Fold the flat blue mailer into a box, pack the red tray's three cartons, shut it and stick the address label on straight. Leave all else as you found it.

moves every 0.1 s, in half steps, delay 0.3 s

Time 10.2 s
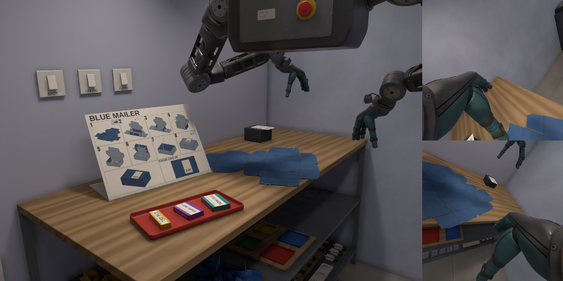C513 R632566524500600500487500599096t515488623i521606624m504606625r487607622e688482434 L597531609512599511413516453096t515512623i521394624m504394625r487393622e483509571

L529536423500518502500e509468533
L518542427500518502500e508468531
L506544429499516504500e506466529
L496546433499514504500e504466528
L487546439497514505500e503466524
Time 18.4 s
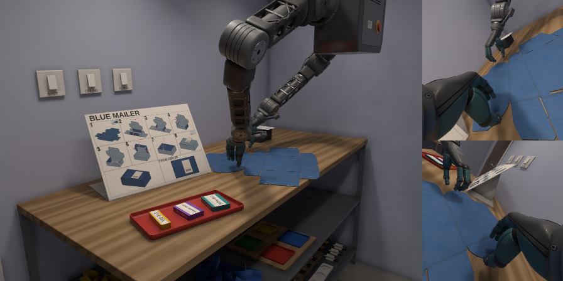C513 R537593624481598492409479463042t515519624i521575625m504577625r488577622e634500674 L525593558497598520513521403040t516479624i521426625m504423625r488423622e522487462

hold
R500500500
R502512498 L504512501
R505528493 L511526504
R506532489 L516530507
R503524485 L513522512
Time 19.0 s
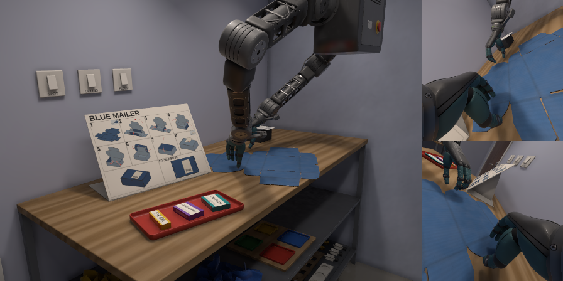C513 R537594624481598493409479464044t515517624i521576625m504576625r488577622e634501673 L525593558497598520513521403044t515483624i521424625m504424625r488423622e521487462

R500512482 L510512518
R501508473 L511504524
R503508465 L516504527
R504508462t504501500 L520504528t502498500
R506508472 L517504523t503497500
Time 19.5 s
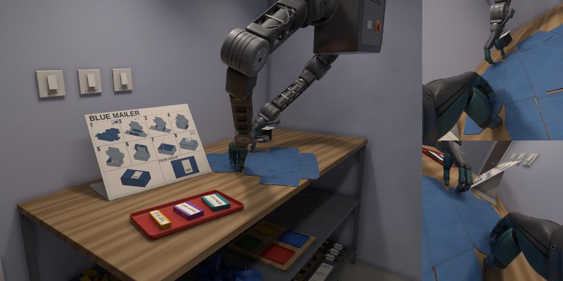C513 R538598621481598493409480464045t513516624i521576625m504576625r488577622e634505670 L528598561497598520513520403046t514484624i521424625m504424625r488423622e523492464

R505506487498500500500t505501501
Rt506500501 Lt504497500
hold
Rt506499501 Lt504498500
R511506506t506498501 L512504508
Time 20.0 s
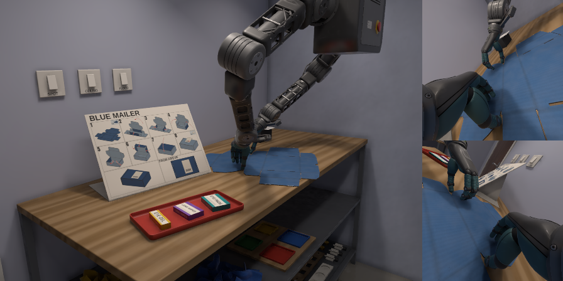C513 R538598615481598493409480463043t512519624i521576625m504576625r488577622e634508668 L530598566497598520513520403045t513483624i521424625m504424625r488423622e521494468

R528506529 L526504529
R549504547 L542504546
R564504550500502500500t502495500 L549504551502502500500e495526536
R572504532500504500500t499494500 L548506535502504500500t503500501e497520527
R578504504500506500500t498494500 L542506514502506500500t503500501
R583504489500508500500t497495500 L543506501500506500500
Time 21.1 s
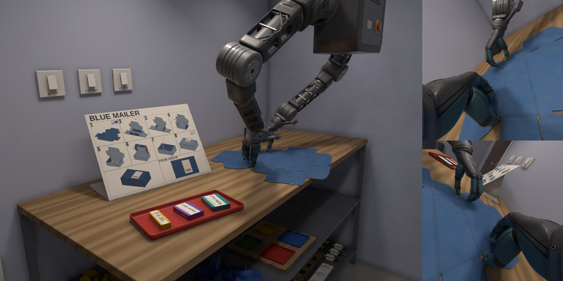C513 R560598622480598493408479468043t516518624i521576625m504576625r488577622e658507670 L543598575497598520508520402040t515479624i521424625m504424625r488423622e520499475

R587506476500508500500 L551508498500508498500t504507501
R588508473500508498500 L553508497500508498500t505507501
R579510477500508498500t502493501 L548510496502506498500t506507501
R550514486 L532514495t506507501
R523516493t503491501 L517518494t507507501
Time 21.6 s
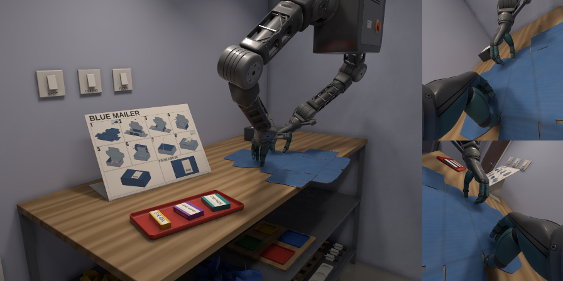C513 R579598617479598495406479474042t514519624i521576625m504576625r488577622e679508664 L553598575499598521501521402041t513480624i521424625m504424625r488423622e521501477

L511518496500500498500
Rt505489501 Lt508507501
Rt505488501 Lt508508502
Rt506487501 Lt509508502
R510514498t506487501 L509516494
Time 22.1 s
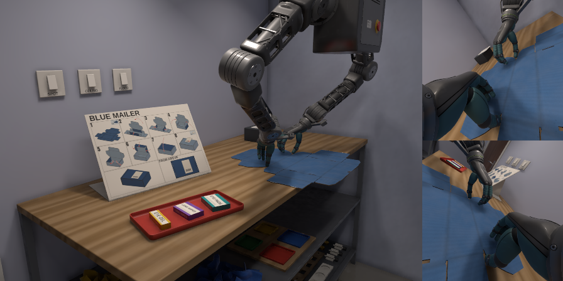C513 R588598614480598496405480477040t512521624i521576625m504576625r488577622e688507659 L558598575500598520498520402042t513481624i521424625m504424625r488423622e522502477

R512508510498500500500t506486501 L497512486t510509501
R515502521498498500500t506486501 L481504475504502499500
R522490536498496500500t504486501 L467492460t508510501
R529476543500496502500 L461478449502504500500t502511501
R547472537500494502500t498497500 L473472438t498505500
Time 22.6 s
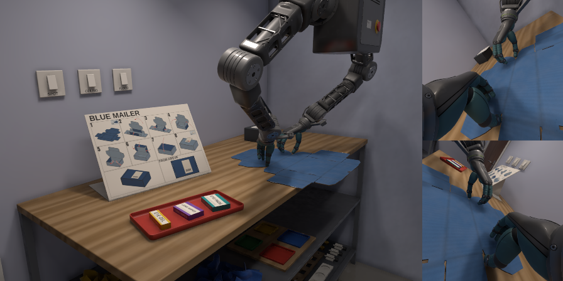C513 R588598615480598496405480477042t516520624i521576625m504576625r488577622e688507660 L557598575500598520498520402042t515480624i521424625m504424625r488423622e521502477

R566478521500494500500t496508500 L492478430500506500500t494496499
R568494504503494493500t496510499 L514494430492506502500t493493499
R555506491509492486500 L520506449483508506500
R530512488514490479500 L519512476477510509500
R518516486517488474500t500502500 L518516488471512510500t499498500e461498547
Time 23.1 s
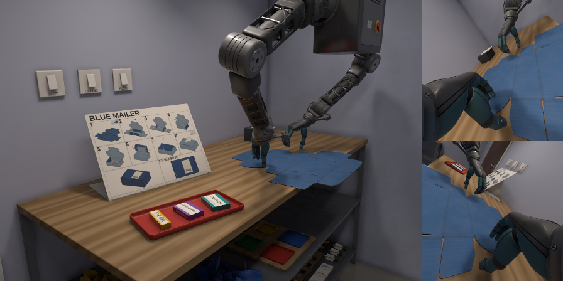C513 R597594623480598495406479473052t518509625i521576625m504576625r488577622e694497665 L551594562501598521495521402050t520489625i521424625m504424625r488423622e522492466

R512514487514490479500e457502527 L517514492475510507500
R506508491507494486500 L509508494485506505500
hold
L502502500498500500500
hold
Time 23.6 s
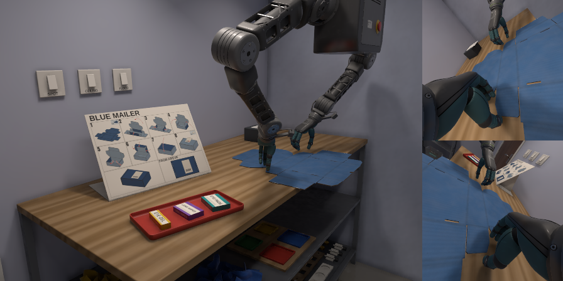C513 R607596620496600504407498464044t515517624i521576625m504576625r488577622e689494670 L555596554495600503486502401044t515483624i521424625m504424625r488423622e516489471

hold
hold
R505504493499498504500 L506504491504500499500
R506508489498498509500 L511508485508498498500
R505512487496498511500 L514512487514498497500
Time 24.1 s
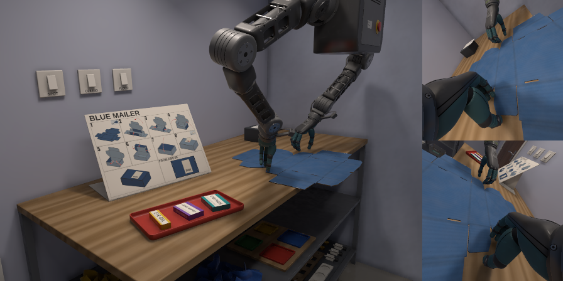C513 R607597620499600505407501464044t515518624i521576625m504576625r488577622e688494671 L556597553494600500485499401044t515483624i521424625m504424625r488423622e515489472

R500514490495498513500 L512514498514500499500
R494510489 L510510510510502500500
R490504484 L514504518
R484498481 L515502521
R484498483 L515502521
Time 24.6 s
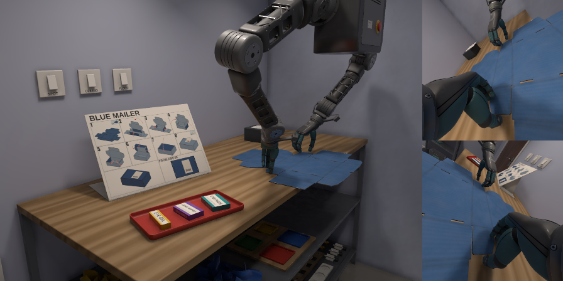C513 R607598618492600502408493462044t515518624i521576625m504576625r488577622e691495668 L558599552496600507486507401044t515483624i521424625m504424625r488423622e519491468

R492500489 L511502514t503497500
R494498493t501503500 L506500509500498498500t504495500
R493492495504502489500t502505500 L504494509488498500500t505492500
R491484494507504476500t503507500 L505486513476496501500t506491500
R489476496505508476500t504508500 L503476516475494499500
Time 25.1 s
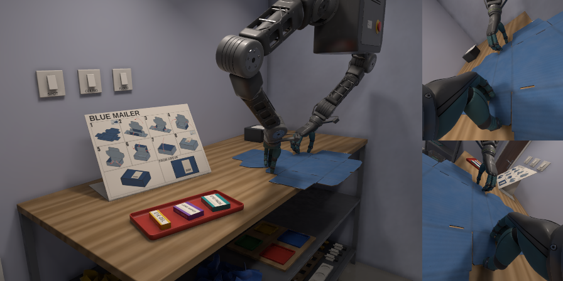C513 R605599614490600502408492462048t513513624i521576625m504576625r488577622e689498667 L561599555495599509485508401049t512488624i521424625m504424625r488423622e520494470

R491472494499512484500t505510499 L504472511485488495500t506489499
R494468491491518496500t505511499 L508468507498484492500t506488499
R492466491487522507500t506512499 L508466509510478490500t506487499
R490466492485524517500t507513499 L507466513520476490500t507487499
R489468486484524524500t508514499 L511466514527476490500t507486498
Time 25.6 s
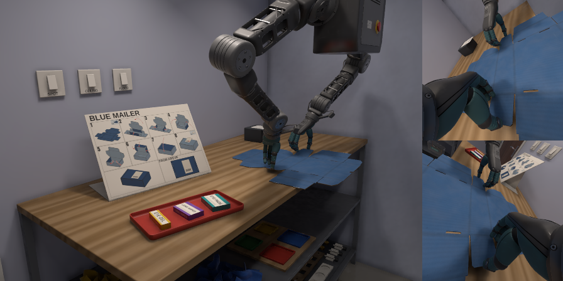C513 R604595614504600506406506466050t512511625i521576625m504576625r488577622e684498670 L561595557495600494490494401049t513488625i521424625m504424625r488423622e515493476

R486468480484526524500t509516499 L516466519529476490500t508485498
R478468472486526523500t510517499 L522468528527474490500t509483498e521514485
R470476463488526519500t512518499e515530466 L528476537521474492500t511482498
R464488456489526515500t514520498 L534488546517474492500t513481498
R462508457488526513500t516521498 L537504550515474493500t516479498
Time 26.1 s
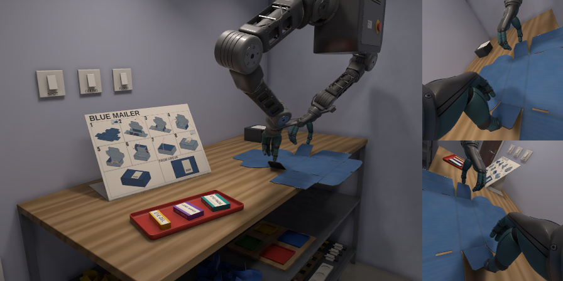C513 R601587612493600495401492485050t510511624i521576625m504576625r488577622e692496667 L562587559502600508509508401050t510488624i521424625m504424625r488423622e519491468

R470520461493522514500t513518498 L534516544515478495500t518478498
R494492489506506511500t502505499 L515504521510494508500t509487499
R513462514517488505500t499499501 L492468489502512520500t501497500
R533468540519476502500t495492502 L468468454498524519500t497505502
R549494557513472501500t492488502 L456494436499526513500t492513502
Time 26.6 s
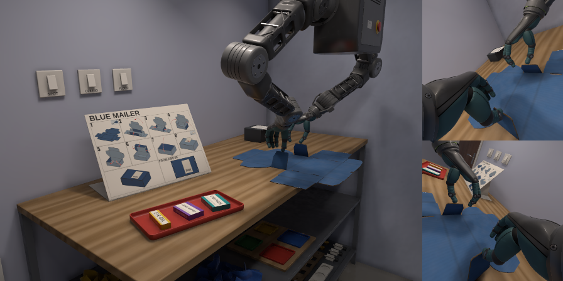C513 R593584602481598490402482506030t524531622i521576625m504576625r488577622e693505658 L569583569505598520529518406032t524471622i521424625m504424625r488423622e524500470

R556526562504474501500t493489501 L453526432501526504500t491514502
R548548555498478500500t496492500 L457548441502522500500
R533566540496486501500t498496500 L469566459503516495500
R517568521496492501500 L485568479e504518509
R496548491496500501500 L508548509501500496500t499501500
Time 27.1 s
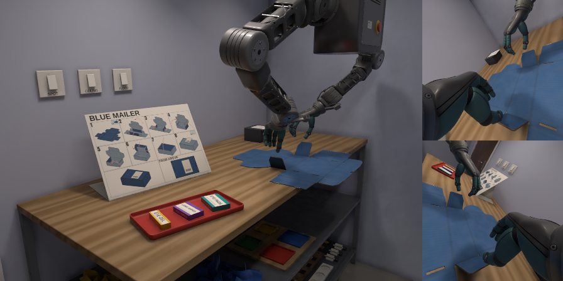C513 R602580612479598497403479487040t517521624i521577625m504576625r488577622e698493665 L562580559498598521511521403039t518478624i521424625m504424625r488423622e522488463

R475520470496506501500e481536486 L521518532502494498500
R466488462496514501500 L527488543501486496500
R464468463494518499500 L529470541501480494500
R465466460493524497500 L531468543501476494500
R462476457492526500500 L532476546501474494500
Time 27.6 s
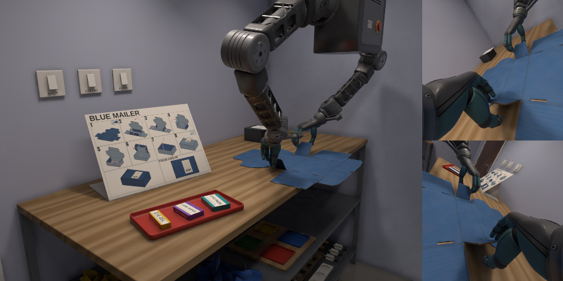C513 R604593614478597493404477483044t515517624i521577625m504576625r488577622e698496662 L560593556502597523506523403044t515482624i521424625m504424625r488423622e523492464

R462492455492526500500 L533492548502474491500
R462508457492526502500 L534508548502474491500
R466522462494526501500 L529522543503476493500e528558537
R471532467494524501500 L524530536503478495500t501499500e528552535
R479534478494518501500 L515534523503480495500t502499500
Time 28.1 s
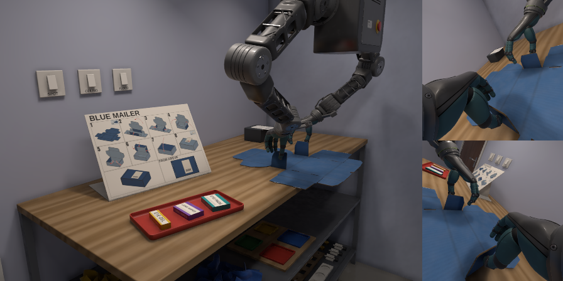C513 R595587604478597491403478503044t514517624i521577625m504576625r488577622e695505657 L568587568503597524527522406045t514483624i521424625m504424625r488423622e526500469

R487526484498514500500 L511524516502486498500
R494484491510504498500t502502500 L510486508495496507500t502498500
R496442493519492494500e493496516 L507442505489508517500
R505424503521482494500t502501501e496478542 L499424496490516519500
R513432514515478495500e502466551 L491432486491522516500
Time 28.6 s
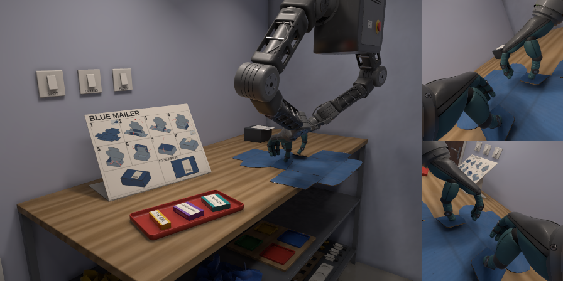C513 R588593597475596491405478522044t514517624i521577625m504576625r488577622e692516644 L573594575503596526544522413044t515483624i521424625m504424625r488423622e532512476

R525448521508476498500t500499500e512452557 L484448473496526509500t500501500
R528460525504474499500 L481460467498526502500t499501500
R519476523502480500500t499499499 L483476475500518500500
R509488514500490500500t499500500 L491488486500510500500
R505496505 L497496495
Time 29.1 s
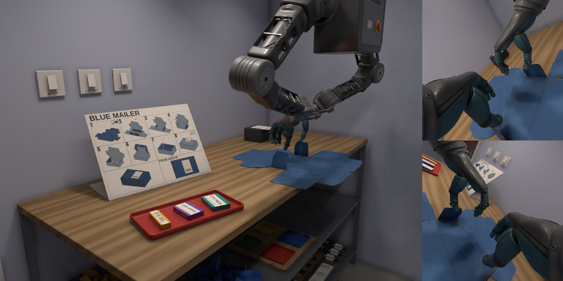C513 R590579599479598501402479506043t516518625i521577625m504576625r488577622e692510653 L572579573494598520529521407043t516482624i521424625m504424625r488423622e527505474

hold
hold
hold
hold
R530506469503498504500 L538512486489504498500
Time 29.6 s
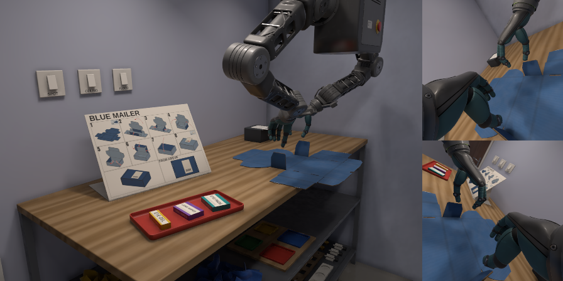C513 R593575602479598499402479497044t515517624i521577625m504576625r488577622e694504659 L570575569496598520520521404044t515483624i521424625m504424625r488423622e524498469

R563512438506496509500 L576522472479508496500e514532520
R586516415506494511500 L601530465474510495500e522546528
R585514417506494511500 L591536467477510497500e524546528
R577512421506496511500 L565554476481508498500
R579514420506496511500 L541572483487506497500
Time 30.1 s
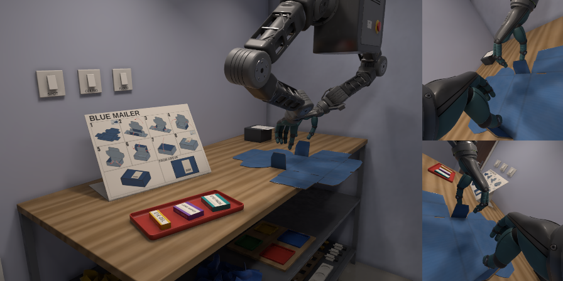C513 R601577595476597502403476495044t515517624i521577625m504576625r488577622e698504655 L579578566498599512517512402044t515483624i521424625m504424625r488423622e525501471

R581514418506496511500e524504458 L521580492493502497500
R579514420506496511500e517506462 L505578497
R577512421506494511500 L498560500
R577516421508494511500 L498542500
R572524422509496512500 L500522500
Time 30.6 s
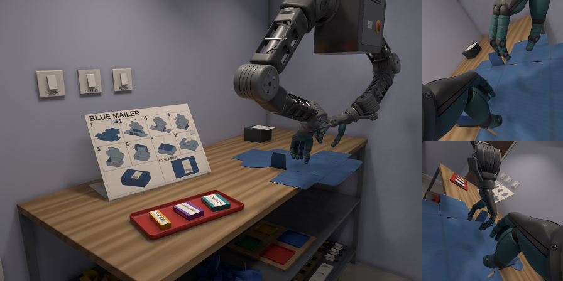C513 R621580574466594506406467490044t515517624i521577625m504576625r488577622e707504644 L592594561500600500512500401044t515483624i521424625m504424625r488423622e532511477

R560536424507498515500
R540554428508500517500 Lt501496500i500500501
R519570435508500517500 Lt502491500i500502500m500501500
R500578461507502513500 Lt502490499i501503500
R488572490504500507500 Lm500502500
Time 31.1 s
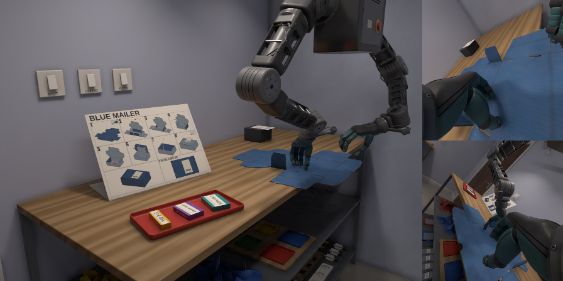C513 R637586555456589511411457485044t515517624i521577625m504576625r488577622e709508631 L592599561501600500512500401045t514485624i520426625m504425625r488423622e533513479

R475546517
R467516529 Lt502491500i500503500
R476500523 Lt502492500
R490498512 Li500502500m500499500
Lt502493500
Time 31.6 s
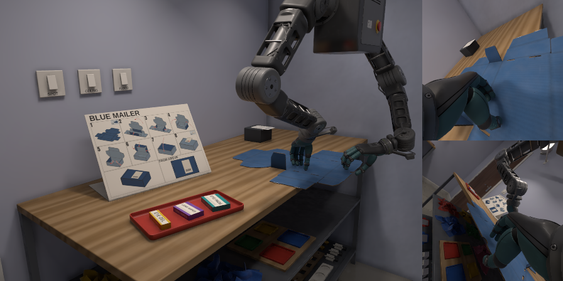C513 R634601550448584514415450483044t515517624i521577625m504576625r488577622e701518618 L592599561501600500513500401044t514485624i521425625m504426625r488423622e533514479

Lt502494500i501501500
Rt497503499 Lt502495500
R497486505t496504499
R493464508 Lt502493500i501502501
R488448513t496505500 Lt502492500i500503501
R481442518t495505500
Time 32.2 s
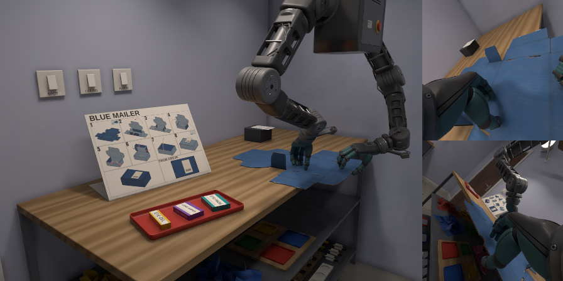C513 R632601551449585514415451483046t517515625i521577625m504576625r488577622e701518620 L592599561501600500513500401044t513484624i520425624m504426625r488423622e533514479

R474444524t495506500
R465450530t495507499 Lt502493500i501502500
R458462533t496507499 Lt502495500i501501500
R453472538t496508499 Lt502496500
R449486541 Li501500500
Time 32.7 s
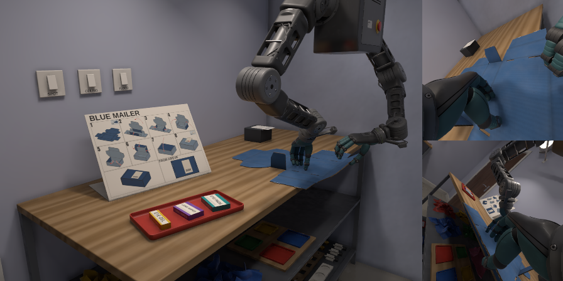C513 R629590554449585514414451484047t516515625i521577625m504576625r488577622e704514625 L592598561501600501513500401044t514484624i520425625m504425625r488423622e533513479

R448498544t497508499
R451512541t497508499 Li501501500
R455524538 Lt502494500i501502500
R462532532
R469536527 Lt502493500
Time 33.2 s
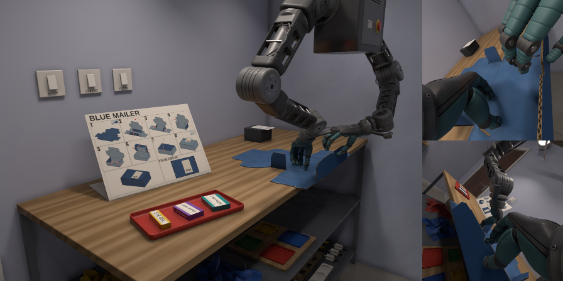C513 R619585562449585514414451484045t514516624i521577625m504576625r488577622e704513631 L592599561501600500513500401044t514484624i520425625m504425625r488423622e533513479

R485520517
R499490506t500503500
R525470493t500501501 Lt503496500
R556468482t499501501
R576482480t499499501 Lt502496500i500501500
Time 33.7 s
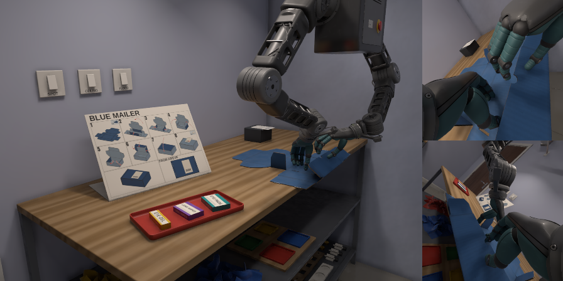C513 R614589567450586514414452484039t512522623i521577625m504576625r488577622e701515632 L592599561501600500513500401043t512483624i520424625m504425625r488423622e533513479

R578498484t500497500 Lt502497500
R563506489500500500500t500497500
R542506493t501497500 Lt502496500
R518502496t501497500 Lt502494500i500502500
R506500499t501498500
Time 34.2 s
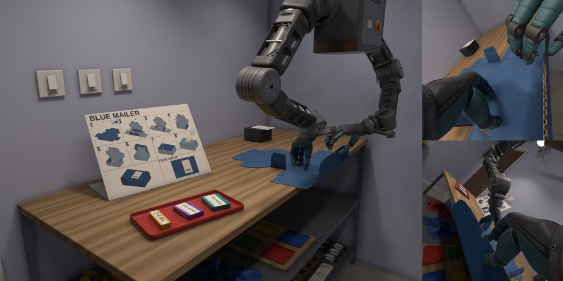C513 R626584563449585514414451483040t514521624i521577625m504576625r488577622e706510633 L592599561501600500512500401044t513483624i521425624m504425624r488423622e533514479

R502500500
hold
Li500502501
R506500507
R526506537491500496500
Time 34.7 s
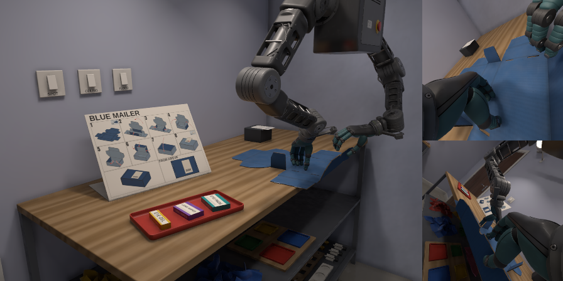C513 R631585562449585514414451483044t515517624i521577625m504576625r488577622e707509633 L592599561501600500512500401044t513484624i521425624m504425624r488423622e533514479

R550514571480500492500
R565518595475498489500 Lt502496500i500501500
R560516594475498489500
R531506579482498492500 Lt502497500
R497496562489498494500
R464488544496496499500 Lt502495500
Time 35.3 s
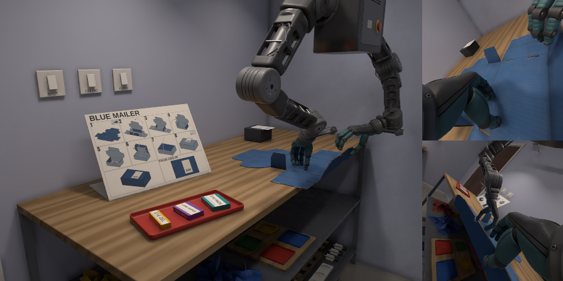C513 R639587573453588505412453488044t515517624i521577625m504576625r488577622e708502644 L592598561501600501512500401044t513484624i521426625m504425625r488423622e533513479

R448484535498494500500 Lt502494500i500501500
R441484518500488500500 Lt502493500
R439484502500484500500
R446484476502482500500
R455484458500482500500t499503499
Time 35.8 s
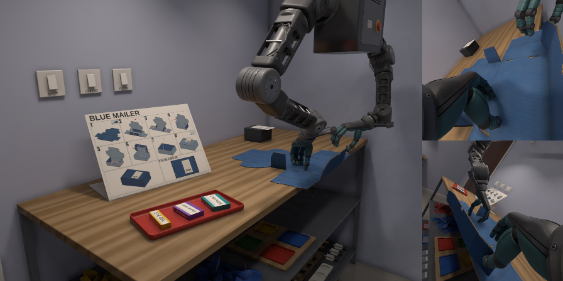C513 R638587587456590495411456490045t516516624i521577625m504576625r488577622e707494656 L592599561501600500512500401044t513484624i521426625m504425625r488423622e533514479

R470488443500484500500t500504499
R481494439500486500500 Lt502494500
R495502438500486500500t501504500
R504510442500488500500 Lt502495500
R512516449500490500500
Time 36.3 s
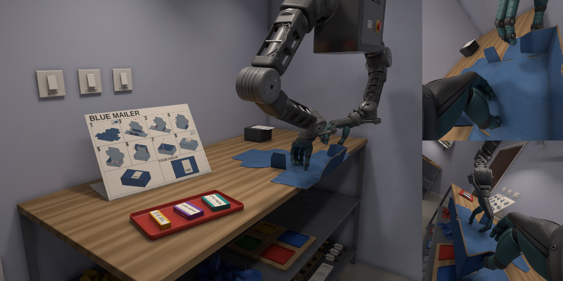C513 R625583581458590489413456477046t514516624i521577625m504576625r488577622e704496656 L592599561501600500512500401044t513484624i521425624m504425625r488423622e533514479

R513516463498492500500
R502500508498502500500t502501500
R490482551500512500500
R488482551t502500501
R495492526t501499501 Lt502494500
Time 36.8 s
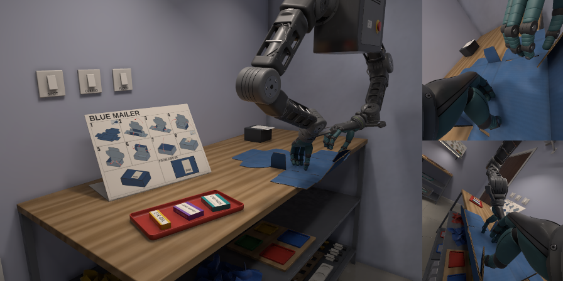C513 R626585568459590485416456469042t514519624i521577625m504576625r488577622e703503650 L592599561501600500512500401044t513484624i521425625m504425625r488423622e533514479

Rt500498500
hold
R502500500
Rt499499500
hold
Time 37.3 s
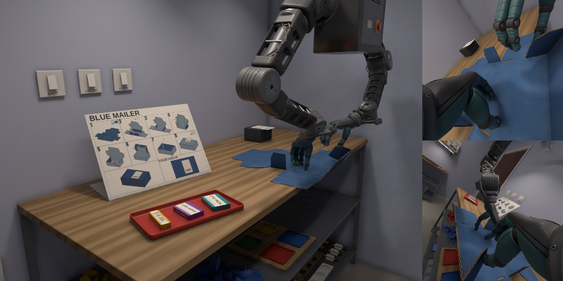C513 R624583575458590487414456473043t516519625i521577625m504576625r488577622e704499654 L592599561501600500512500401044t513484624i521425624m504425625r488423622e533514479

R504500499
hold
hold
hold
R528474519498514498500t501493500i500506500m500507500r500506500
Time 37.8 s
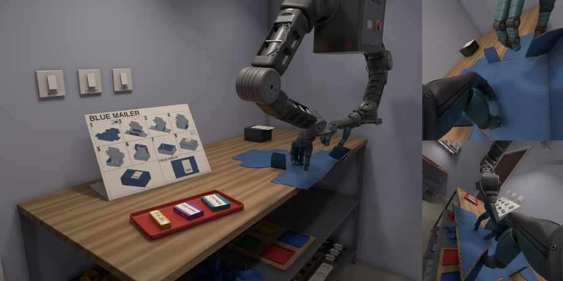C513 R624583575458590487414456473044t514517624i521577625m504576625r488577622e704499654 L592599561501600500512500401044t513484624i521425624m504425625r488423622e533514479

R556450535494526499500t501478499i500518500m500519500r500517500
R582446542494532499500t501473499i500526499m500526501r500527501
R585464535494534499500t500478498i500521499m500522500r500523499
R593492526492534500500
R602514520490536502500t500497499i500503499r500504499 Lt502495500
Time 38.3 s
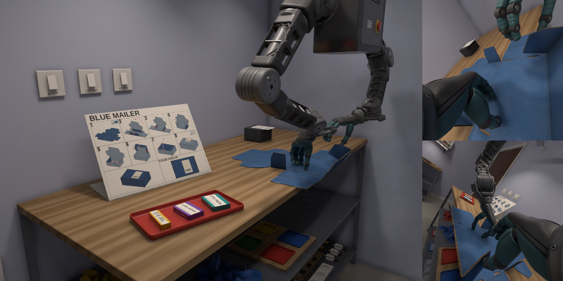C513 R629578578458590489412456481060t515509624i521584626m504584625r488584622e706494656 L592599561501600500512500401044t513483624i521425625m504425625r488423622e533514479

R606526517492536502500
R605528515492536502500m500501500
R599536514492536500500
R588544512492536500500
R563566509492534502500
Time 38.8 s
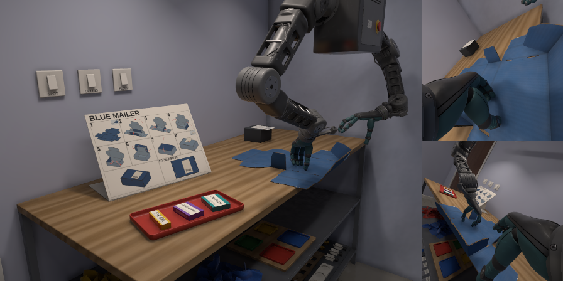C513 R653576585455589495411456511096t515488623i521603625m504606625r487607622e712488655 L592599561501600500512500401044t513484624i521425624m504425625r488423622e533514479

R539586508493534504500
R518596507493532504500
R511590504492530502500
R507564503494520499500
R502536502498512498500
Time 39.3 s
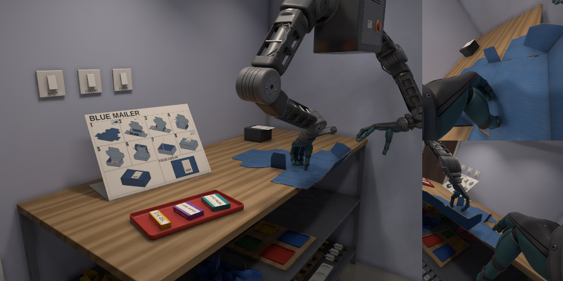C513 R671590588453588502420456540096t515488623i521601626m504606625r487607622e714496642 L592599561501600500512500401044t513484624i521425624m504425624r488423622e533514479

hold
hold
hold
hold
R502500500
